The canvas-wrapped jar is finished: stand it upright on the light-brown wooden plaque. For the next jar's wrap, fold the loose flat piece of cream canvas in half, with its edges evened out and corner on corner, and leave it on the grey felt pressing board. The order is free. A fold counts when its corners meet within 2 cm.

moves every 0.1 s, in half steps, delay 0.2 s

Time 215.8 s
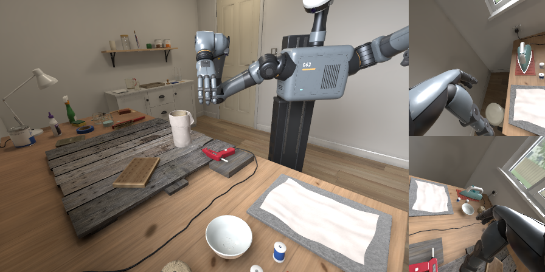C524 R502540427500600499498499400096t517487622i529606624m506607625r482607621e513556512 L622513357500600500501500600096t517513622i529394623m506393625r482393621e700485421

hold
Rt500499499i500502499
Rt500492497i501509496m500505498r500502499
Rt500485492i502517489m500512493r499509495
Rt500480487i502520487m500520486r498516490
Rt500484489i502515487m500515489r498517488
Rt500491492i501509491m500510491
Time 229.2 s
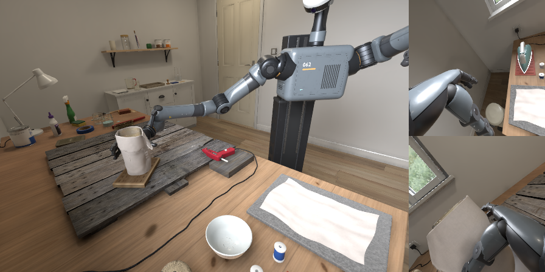C524 R421587420523526406403500476096t517463606i532629607m506631608r479631604e518567499 L622513356500600500501500600096t517513622i529394623m506393625r482393621e700485421

R486416563
R491404547
R512406521502494504500
R533416495503488510500
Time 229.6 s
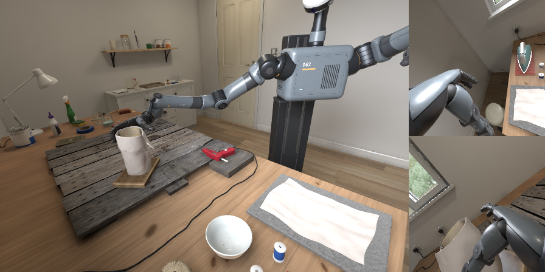C524 R417572433523526406403500476096t517463606i532629607m506631608r479631604e517564508 L621513357500600500501500600096t517513622i529394623m506393625r482393621e700485421

R555438473504480517500e503492526
R573456455506472523500e504498517
R582468446506470525500
R584470442506470525500
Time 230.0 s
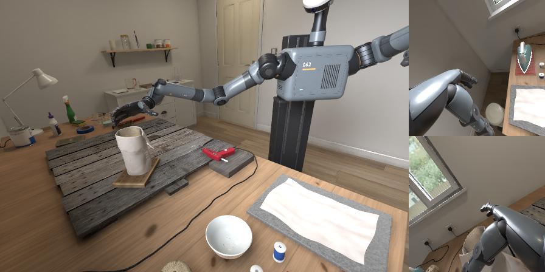C524 R426556431530531410407492465096t517463606i532629607m506631607r479631604e517560516 L622513357500600500501500600096t517513622i529394623m506393625r482393621e700485421

R586470443506470525500
R586470443506470525500
R586472443508470523500
R586472443508470523500e491488493
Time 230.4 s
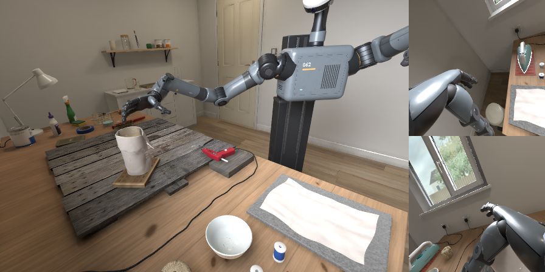C524 R445550419542543420419477445096t517463606i532629607m506631607r479631604e518561517 L622513356500600500501500600096t517513622i529394623m506393625r482393621e700485421

R591476441506470523500e489486493
R590480443506472523500
R592482443506472523500
R594484441506472523500
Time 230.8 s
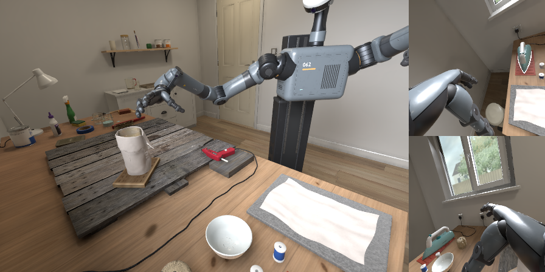C524 R465545406549555433438468428096t517463606i532629607m506631608r479631604e516559515 L622513357500600500501500600096t517513622i529394623m506393625r482393621e700485421

R597488440506474523500
R598492442506474521500e484480478
R598496444506474521500e483476474
R598498444506474521500e481474470
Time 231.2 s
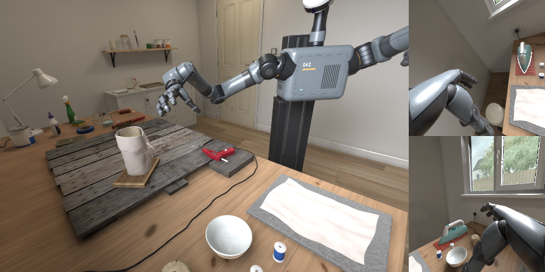C524 R485543394551567446460463416096t517463606i532629607m506631607r479631604e513557511 L622513357500600500501500600096t517513622i529394623m506393625r482393621e700485421

R598504446506474521500e481474466
R600510446504474521500e482474462
R600516448504474521500
R598520450506476521500
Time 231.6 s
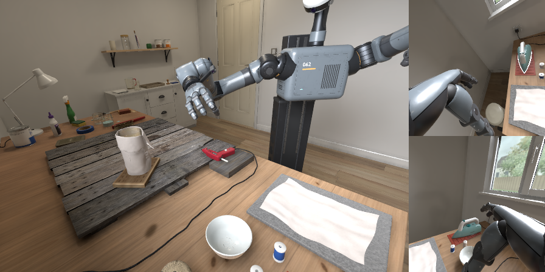C524 R506544382549577459483463409096t517463606i532629607m506631607r479631604e509551505 L622513357500600500501500600096t517513622i529394623m506393625r482393621e700485421

R598524450506476521500
R598528450504476521500
R597532452504476521500
R597538454504476521500
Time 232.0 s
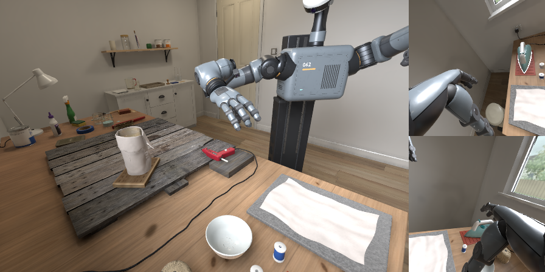C524 R528549371542586472507466406096t517463606i532629607m506631607r479631604e505544494 L622513357500600500501500600096t517513622i529394623m506393625r482393621e700485421

R597542456504476519500
R595546455504478519500
R593550457504478519500
R593554457502478516500t500502501i500498502m500498502r500497502
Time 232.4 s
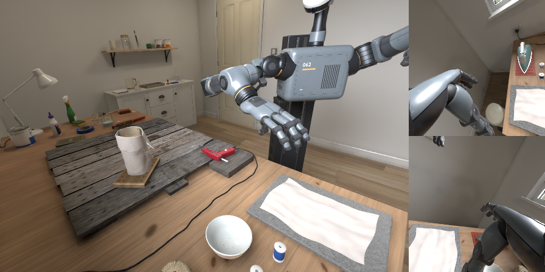C524 R548558361533593483529473408096t517463606i532629607m506631607r479631604e505540479 L622513357500600500501500600096t517513622i529394623m506393625r482393621e700485421

R593558459502480516500t500506506i499493507m500492507r501492507
R590562461502480516500t500511509i499488510m500488510r501488510
R588564465504480517500t500511508i498487510m500488509r501488509
R588566465504480517500t500512506i498485509m500487508r501488508
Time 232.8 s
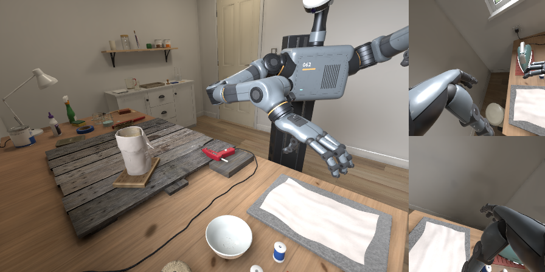C524 R567570352522597490546481413096t517467610i531625611m506626612r480626608e511545462 L622513356500600500501500600096t517513622i529394623m506393625r482393621e700485421

R586570465502482516500t500509505i498486508m500487508r501488507
R584572466502482516500t500506503i499487506m500488505r501489505
R579576470502480516500t500503501i499488503m500488502r501489503
R575580472503482514500t500503501i499489501m500488500r501490501
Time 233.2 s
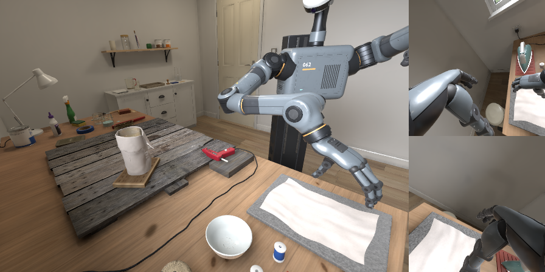C524 R585585345511599496560491420096t517481619i529608623m506610623r482610619e523550446 L622513356500600500501500600096t517513622i529394623m506393625r482393621e700485421

R559588478501486510500t500505502i499491499m500488500r501488500
R540590486499492506500t500509504m500487501r501488500
R521576494t499510503i499493499m500487500r501487500
R506552499t500509502i499489500m500488500r501487500e514512499
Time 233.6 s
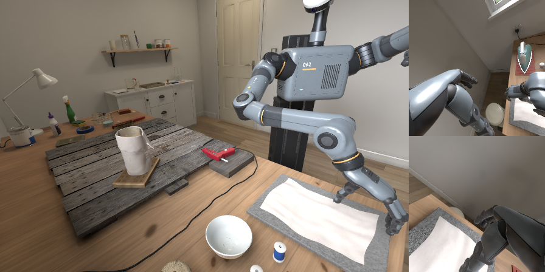C524 R598603339501600500569499428091t517486621i528592625m506594624r483595621e538555435 L622513356500600500501500600096t517513622i529394623m506393625r482393621e700485421

R500528502t500508501i499489500m500495500r501494500
Rt500510500i499495500m500495500r500495500
R502502500t500511500i500497500r500497500
Rt500510500
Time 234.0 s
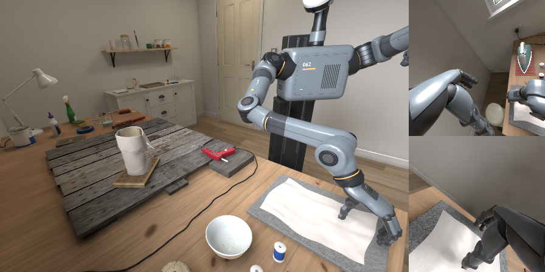C524 R600612339501600499570499428067t517498624i527581625m506582625r484583621e542558435 L621513357500600500501500600096t517513622i529394623m506393625r482393621e700485421

Rt500510500
Rt500501500i500498500m500499500r500499500
Rt500508500i500494500m500497500
Rt500501500i500501500m500501500
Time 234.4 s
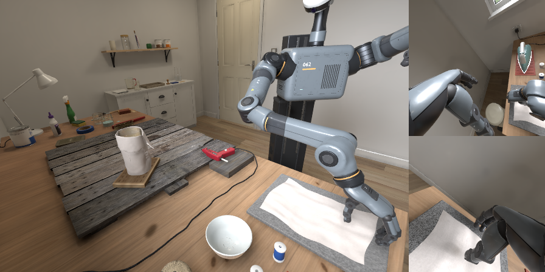C524 R600613338501600499570498428052t517511624i526579625m506579624r484580621e542558435 L622513356500600500501500600096t517513622i529394623m506393625r482393621e700485421

R502504500t500502500i500501500m500501500
R502508500t500501499i500503500
R504510498
R504508498t500501500
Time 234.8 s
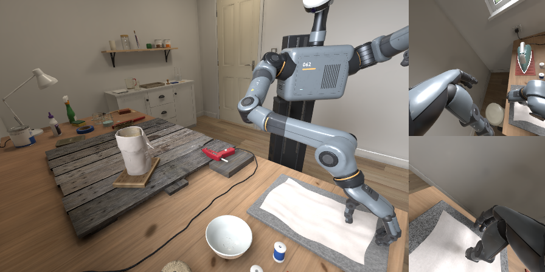C524 R600613338501600499570498428049t517513624i526578625m506579624r485579621e542558435 L622513357500600500501500600096t517513622i529394623m506393625r482393621e700485421

R502508498
R502510498
R502510500
R502510500
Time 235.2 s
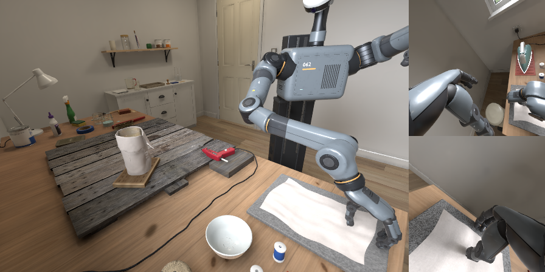C524 R601615338501600499570498428048t517514624i526578625m506579624r485579621e543558434 L622513356500600500501500600096t517513622i529394623m506393625r482393621e700485421

R500500500
Rt500501500
hold
hold
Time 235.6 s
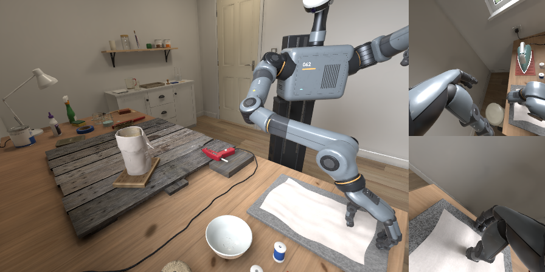C524 R601615338501600499570499428048t517514624i526578625m506579624r485579621e544559434 L622513357500600500501500600096t517513622i529394623m506393625r482393621e700485421

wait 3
R500504502
R500506502
hold
R500508500t500501500
hold
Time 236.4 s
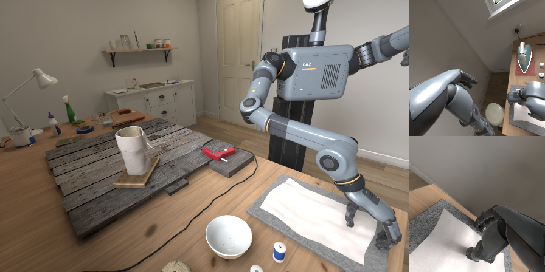C524 R601616338501600499569498428048t517514624i526578625m506579624r485579621e544559434 L622513357500600500501500600096t517513622i529394623m506393625r482393621e700485421

hold
R500508500500500500500
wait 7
R500510500
hold
hold
Rt500502499
hold
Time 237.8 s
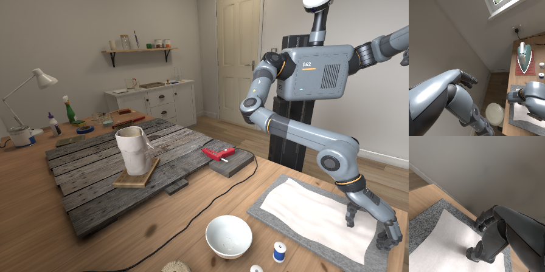C524 R602616338501600499570499428049t516514624i526578625m506579624r485579621e545559434 L622513357500600500501500600096t517513622i529394623m506393625r482393621e700485421

Rt501503500
R498508502
hold
hold
hold
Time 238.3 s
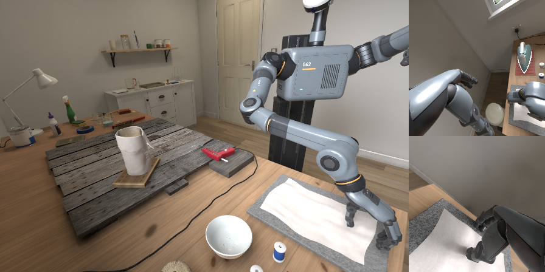C524 R601616338501600499570499428048t517514623i526579625m506579624r485579621e544559434 L622513357500600500501500600096t517513622i529394623m506393625r482393621e700485421

hold
R500510500
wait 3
Rt500505500i500496500m500496500r500496500
Ri500495500m500495500r500495500
Rm500495500r500495500
Rt501500500i500495500m500495500r500495500
Ri500495500m500495500r500495500
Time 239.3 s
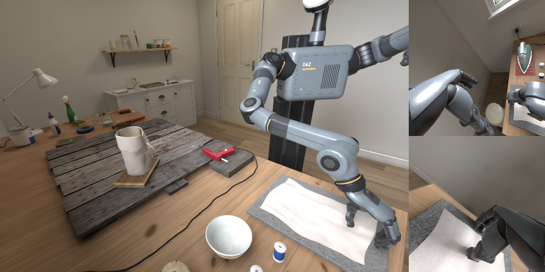C524 R601616338501600499570499428044t516515623i526575625m506575624r485575621e544559434 L622513357500600500501500600096t517513622i529394623m506393625r482393621e700485421

Ri500495500m500495500r500495500
Rt500501500i500495500m500495500r500495500
Ri499495500m500495500r500495500
Ri499494500m500495500r500495500
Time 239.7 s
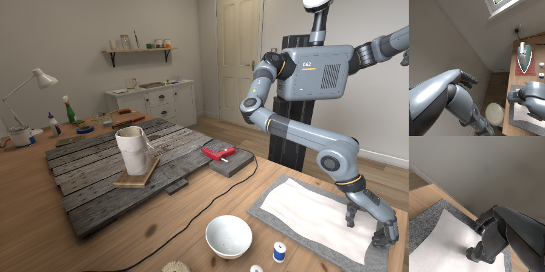C524 R602616338501600499570499428040t517514623i526571625m506569624r485569621e544559434 L622513357500600500501500600096t517513622i529394623m506393625r482393621e700485421

Ri499494500m500495500r500495500
Ri499494499m500495500r500495500
Ri499493499m500495500r500495500
Ri499494500m500495500r500495500
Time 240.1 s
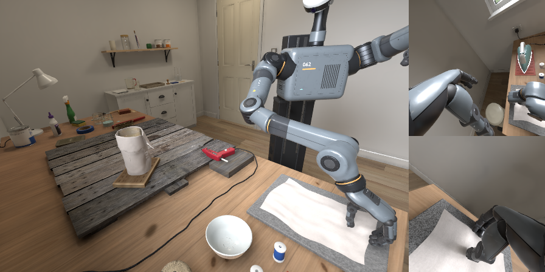C524 R602616338501600499570498428034t516513623i525565625m506563625r486563621e544559434 L622513357500600500501500600096t517513622i529394623m506393625r482393621e700485421

Ri500496500m500495500r500495500
Ri500495500m500495500r500495500
Ri499494500m500494500r500495500
Rm500494500r500495500
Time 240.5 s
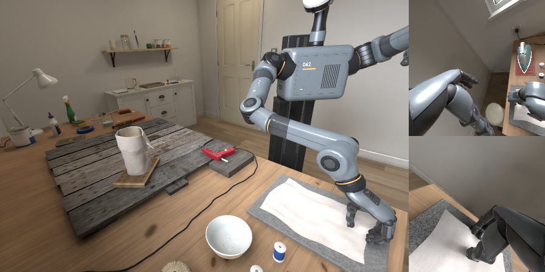C524 R602616338501600499570499428028t516514623i525559625m506557625r487557621e544559434 L622513357500600500501500600096t517513622i529394623m506393625r482393621e700485421

Ri499493499m500494499r500495500
Ri499492498m500494499r500495500
hold
Rt501511499i500498499m500499499
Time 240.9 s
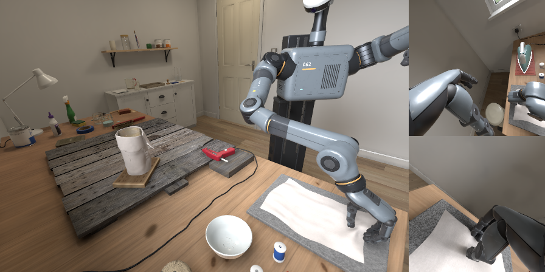C524 R602616338501600499570498428021t516514623i524553625m506550625r487551621e544559434 L622513357500600500501500600096t517513622i529394623m506393625r482393621e700485421

Rt501516499i500497499m500499499r500499500
Rt501520497i500495498m500497498
Rt501518497i499494498
Rt501514498i500494498m500497499
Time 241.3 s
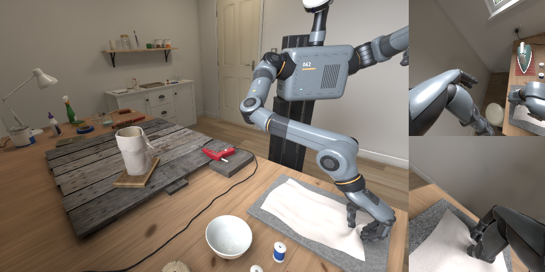C524 R601616338501600499569499428010t516521623i524548623m506547624r487548621e544559434 L622513357500600500501500600096t517513622i529394623m506393625r482393621e700485421

R500510500
hold
Rt502511498
hold
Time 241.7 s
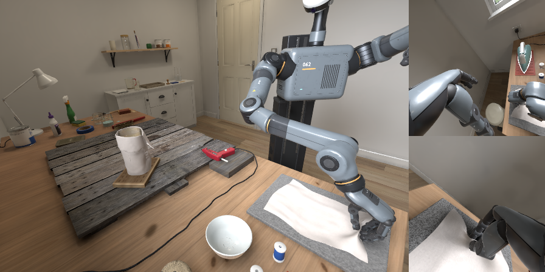C524 R601616338501600499569499428000t516529623i523545623m506546624r487548621e544559434 L622513357500600500501500600096t517513622i529394623m506393625r482393621e700485421

R500508500
R498500502496496496500
R495486506493492491500m500497499
R493470507487488487500
R491464507486488484500
R493470507489490487500t501510497
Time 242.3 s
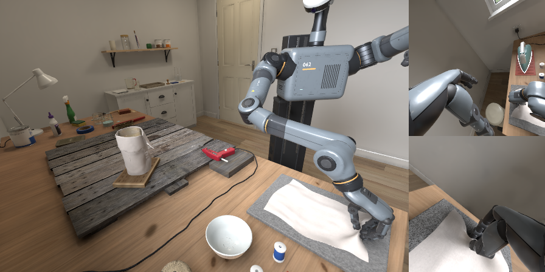C524 R601615338504600497572495430000t517530623i523546623m506546624r487548621e542559436 L622513356500600500501500600096t517513622i529394623m506393625r482393621e700485421

R496480504495494491500
R498492500
hold
hold
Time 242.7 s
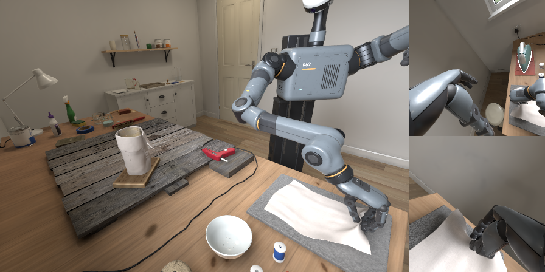C524 R600608339513599489575483436000t517530623i523546623m506546624r487548621e537559439 L621513357500600500501500600096t517513622i529394623m506393625r482393621e700485421

hold
hold
hold
R500500500
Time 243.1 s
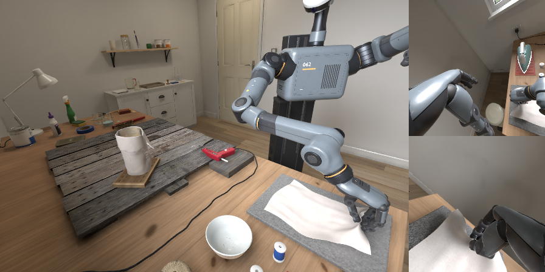C524 R600608339513599489575483436000t517530623i523546623m506546624r487548621e537559439 L622513357500600500501500600096t517513622i529394623m506393625r482393621e700485421

R500502500
hold
hold
R489486511496500496500
R477470526491500491500
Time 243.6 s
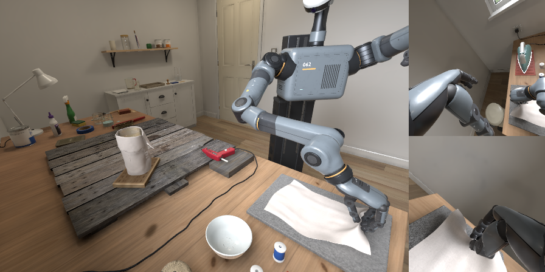C524 R600608339513599489575483436000t517530623i523546623m506546624r487548621e537559439 L622513356500600500501500600096t517513622i529394623m506393625r482393621e700485421

R464456541488500485500
R452448553486500480500
R444454559482500478500
R441470562479500474500
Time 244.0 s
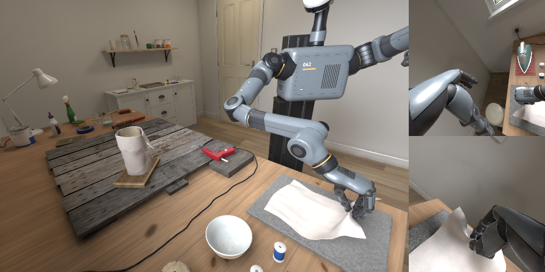C524 R594601345521596482573472438000t517530623i523546623m506546624r487548621e530559446 L622513356500600500501500600096t517513622i529394623m506393625r482393621e700485421

R439488566479498472500
R437502568479498472500
R435520568481500472500
R435534566483500474500
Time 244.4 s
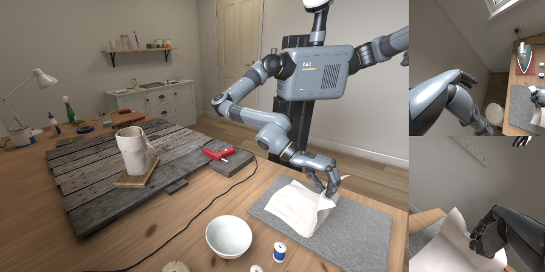C524 R582595359538587467567450445000t517530623i523546623m506546624r487548621e517560467 L622513357500600500501500600096t517513622i529394623m506393625r482393621e700485421

R446538557484500480500
R457540544489500487500
R466542535495498491500
R471544531497498494500
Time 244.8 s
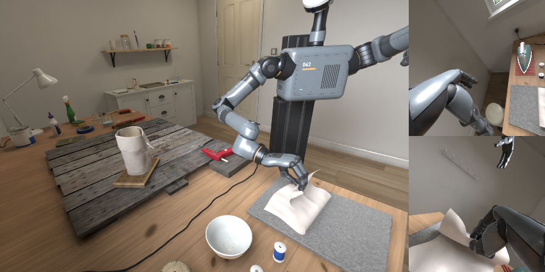C524 R570601372551574456557433452000t517530623i523546623m506546624r487548621e519569487 L622513357500600500501500600096t517513622i529394623m506393625r482393621e700485421

R477538526496500496500
R484530518
R491516511500500498500t501506498i500502500m500504500r500505501
Rt500499500i501514502m500510500r499513501
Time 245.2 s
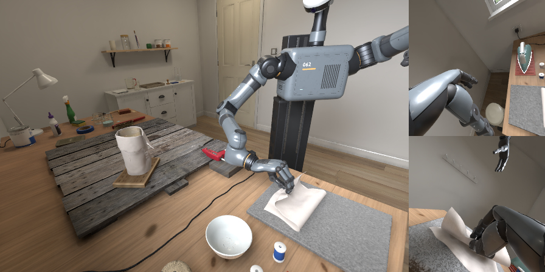C524 R564610378554571454554429455000t517530623i523546623m506546624r487548621e524575494 L622513356500600500501500600096t517513622i529394623m506393625r482393621e700485421

Rt500494501i502523502m500521501r498521500
Rt500492501i502520501m500517500r499516499
Rt500494501i501512500m500513500r499510499
R500500500m500506500
